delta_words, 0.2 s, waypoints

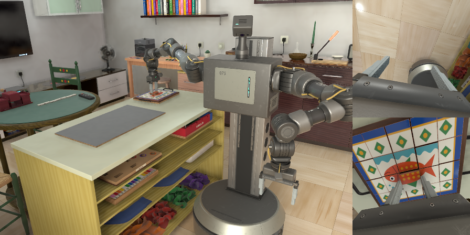R -185 586 2200, 0 100 0, -52 0 -85, 49. L 365 689 978, 0 100 0, -83 0 56, 110. Base. Camera 1375, -1 34 94, 100 3 0

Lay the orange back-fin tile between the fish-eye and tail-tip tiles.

R down 10 tipaway 0 close 10 L right 0 B500500500
